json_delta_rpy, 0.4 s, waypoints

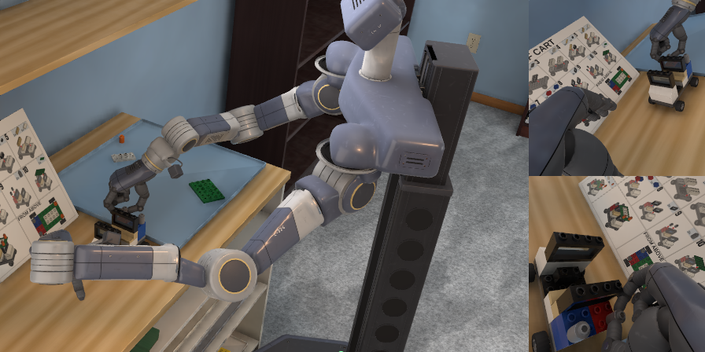R 553 14 81, 7 5 -100, 93 36 8, 4, tips 18 33 106, 20 59 108, 6 45 62, -10 43 56, -22 42 51. L 582 337 171, -11 -34 -94, -50 83 -24, 96, tips 15 12 123, 21 -106 124, 4 -106 125, -13 -107 122, -28 -104 102. Base. Camera 258 1388 1098, -1 -85 -53, -99 -5 11

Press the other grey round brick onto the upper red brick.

{"right": {"position": {"x": -0.3, "y": 0.0, "z": -0.9}, "rotation": {"roll": -0.1, "pitch": 0.2, "yaw": 0.0}, "grip": 0.00, "thumb": {"thumb_x": -0.1, "thumb_y": 6.2, "thumb_z": -3.1}, "index": {"index_x": 0.5, "index_y": -10.9, "index_z": -5.0}, "middle": {"middle_x": 0.0, "middle_y": 0.0, "middle_z": -0.1}, "ring": {"ring_x": -0.4, "ring_y": -0.5, "ring_z": -0.2}, "little": {"little_x": 0.4, "little_y": 0.0, "little_z": -0.1}}, "left": {"position": {"x": 0.7, "y": 0.0, "z": -0.4}}}
